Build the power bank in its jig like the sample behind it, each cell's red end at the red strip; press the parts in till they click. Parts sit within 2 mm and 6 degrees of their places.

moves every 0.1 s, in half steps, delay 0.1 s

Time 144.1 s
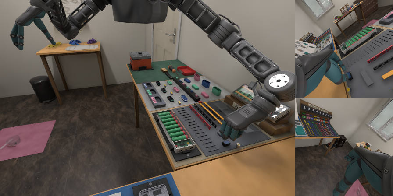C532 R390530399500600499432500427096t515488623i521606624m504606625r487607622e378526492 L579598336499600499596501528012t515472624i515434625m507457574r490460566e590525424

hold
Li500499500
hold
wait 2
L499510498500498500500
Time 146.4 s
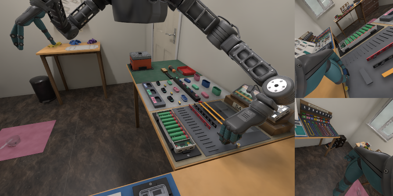C532 R390530399500600499432500427096t515488623i521606624m504606625r487607622e378526492 L577598335500600499596500529010t515470624i515435625m507456569r490459561e590525425

L412480498e502498507
L397492498500500500500
L398498497500500498500
L402500496500502498500
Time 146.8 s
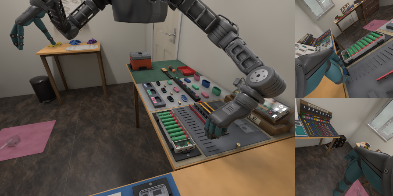C532 R390530399500600499432500427096t515488623i521606624m504606625r487607622e378526492 L559594335501600499596499529010t515470624i515435625m507456569r490459561e590525425

L406500497
L424506497
L445512498500500500500
L469514498
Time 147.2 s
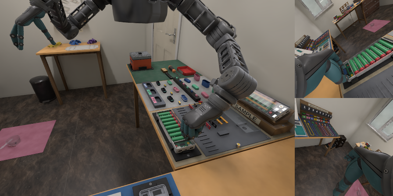C532 R390530399500600499432500427096t515488623i521606624m504606625r487607622e378526492 L541595334502600500596498528010t515470624i515435625m507456569r490459561e588527421

L486510498
L498506500
hold
hold
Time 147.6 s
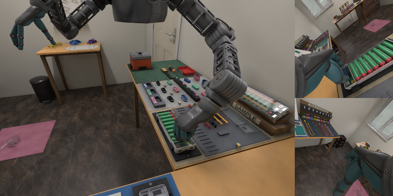C532 R390530399500600499432500427096t515488623i521606624m504606625r487607622e378526492 L538596334502600500596498528010t515470624i515435625m507456569r490459561e587528421

hold
hold
L500510500
L500518500500498500500
L500520502
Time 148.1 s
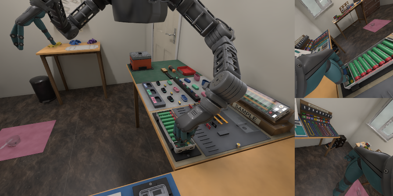C532 R390530399500600499432500427096t515488623i521606624m504606625r487607622e378526492 L538598334502600500596498529010t515470624i515435625m507456569r490459561e586529421

L500516500
L502514500
L500510500t501497499i500503499
L500506500t500499500i500501500
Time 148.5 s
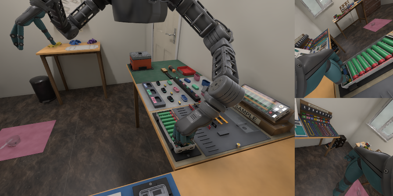C532 R390530399500600499432500427096t515488623i521606624m504606625r487607622e378526492 L538601334502600500596498529010t515470624i515435625m507456569r490459561e585530421

Lt500501500i500499500
L500498500t500503500i500497500
L500494500t500503500i500497500
hold
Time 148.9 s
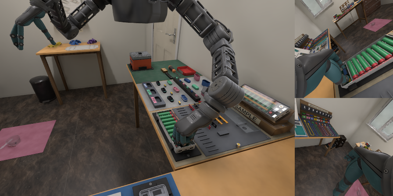C532 R390530399500600499432500427096t515488623i521606624m504606625r487607622e378526492 L538601334502600500596498529014t515473624i515432625m507456569r490459561e585530421

L500498500t500503500m500500502r500501502
Lm500500504r500501504
Lm500500502
L500498500m500500502r500500503
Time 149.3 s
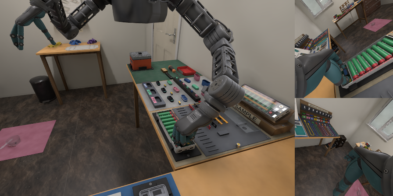C532 R390530399500600499432500427096t515488623i521606624m504606625r487607622e378526492 L538601334502600500596498529017t515476624i515431625m507457571r490460564e585530421

L500492500500500502500m499500502
L498486500499500504500
L484486496499502506500m500500502
L471488491498502508500
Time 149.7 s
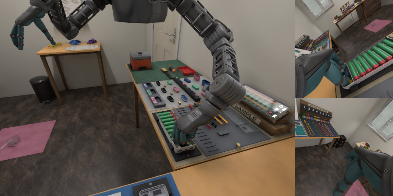C532 R390530399500600499432500427096t515488623i521606624m504606625r487607622e378526492 L537599333500600499596501529017t515476624i515431625m506457573r490460566e585530421

L469492490498502508500
L479498495
L490506498500502502500
L496510499
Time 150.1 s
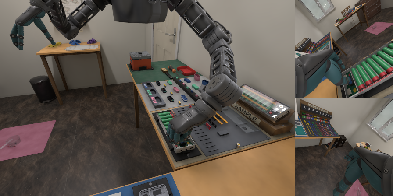C532 R390530399500600499432500427096t515488623i521606624m504606625r487607622e378526492 L532598332496600498596504527017t515476624i515431625m507457574r490460566e584531420

L500512502
L503518505
L502526507
L502530509
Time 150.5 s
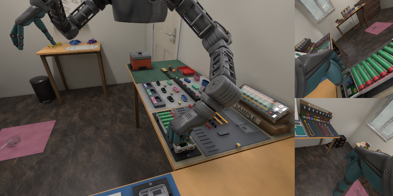C532 R391530399500600499432500427096t515488623i521606624m504606625r487607622e378526492 L532599331496600498596504527016t517475624i515431625m507457574r490460566e583532419

hold
L499530512
Lt496501501
hold
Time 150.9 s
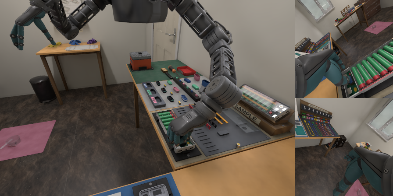C532 R391531398500600499432500427096t515488623i521606624m504606625r487607622e378526492 L532599331497600498596503527016t517475624i515431625m507457574r490460566e583531419

L499526512t495501501
L500516506e500502502
L506502500t495502501
L529486499
L556472500t497498501i499504500
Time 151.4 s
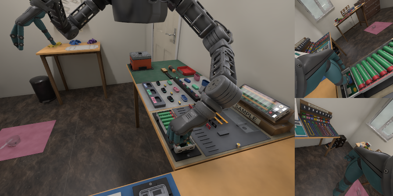C532 R390530399500600499432500427096t515488623i521606624m504606625r487607622e378526492 L533598331497600498596503527016t514475624i515431625m507457574r490460566e585530419

L582476502t502495500
L597490502500500500500i500504500
L602500503500498498500t502490497i501508498m500500499
L604502504t501499500i500501500m499500500
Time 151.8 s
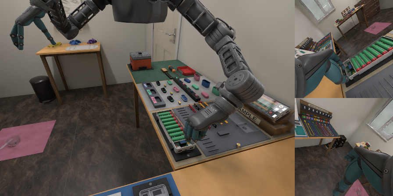C532 R390530399500600499432500427096t515488623i521606624m504606625r487607622e378526492 L551594332496600498596504527010t514471624i515435625m507457574r490460566e588527423

L604502504501500496500
L602500503m500500501
L598500502501500496500
L592504503501500496500
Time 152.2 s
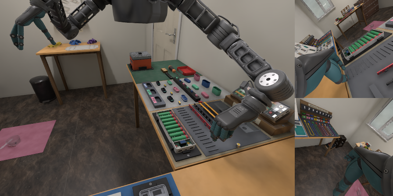C532 R390530399500600499432500427096t515488623i521606624m504606625r487607622e378526492 L573595333497600498596503528009t515470625i515436625m506457574r490460566e590525422

L576510503501500496500
L555514502
L531516500500500498500
L513514499
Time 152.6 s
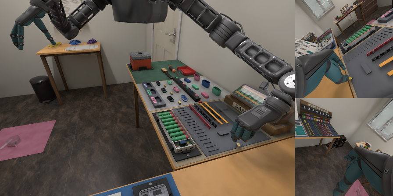C532 R390530399500600499432500427096t515488623i521606624m504606625r487607622e378526492 L588597334499600499596501528009t515470625i515436625m506457574r490460566e590523419

L502508500500500498500
hold
hold
hold
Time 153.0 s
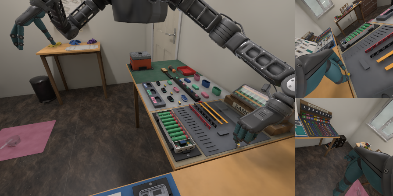C532 R390530399500600499432500427096t515488623i521606624m504606625r487607622e378526492 L589598334500600499596500528009t515470625i515436625m506457574r490460566e590523419

hold
L500510500
L500520500e498500493
L498524500
L500520500t500494500i500504500
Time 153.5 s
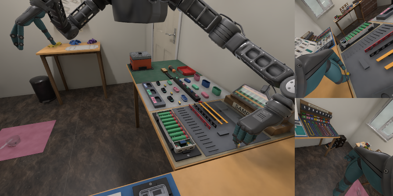C532 R390530399500600499432500427096t515488623i521606624m504606625r487607622e378526492 L589601334500600499596500528009t515470625i515436625m506457574r490460566e589524417

L500514500
L500510500i501505500
L500506500t500496499i500503499m500500499
Lt500497499i500503499m500500498r500500499
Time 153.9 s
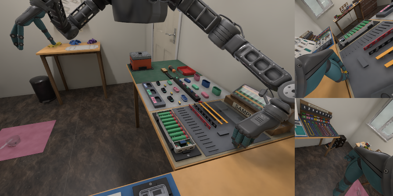C532 R390530399500600499432500427096t515488623i521606624m504606625r487607622e378526492 L589604334500600499596500528002t515465625i516440625m506457574r490460566e588525417

L500502500t500497499m500500497r500500498
Lr500500497
Lm500500498
hold
L500498502
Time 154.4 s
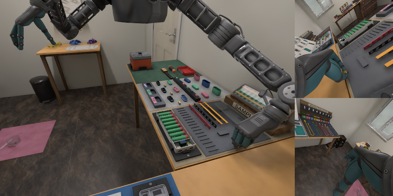C532 R390530399500600499432500427096t515488623i521606624m504606625r487607622e378526492 L589604334500600499596500528000t515464624i516440625m507457571r490460563e588525416

L500492502
L500482500
L492464500
L479452501500498500500
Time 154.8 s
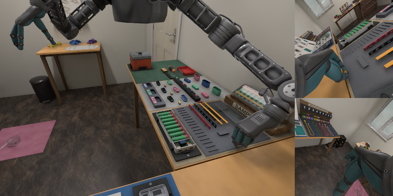C532 R390530399500600499432500427096t515488623i521606624m504606625r487607622e378526492 L588601334500600499596500528001t515464624i516440625m507457571r490460563e590524419

L452460502502482500500
L427476504502462500500
L416492505500438500500
L418498506500420500500e489530584
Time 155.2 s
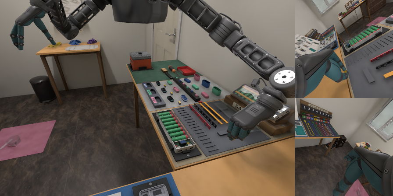C532 R390530399500600499432500427096t515488623i521606624m504606625r487607622e378526492 L577594334501600500589499546001t515464624i516440625m507457571r490460563e592525431

L422498505500416502500e456560582
L425498503500418502500e439572569
L427500502500418502500e433568553
L434500502500418502500e417570541
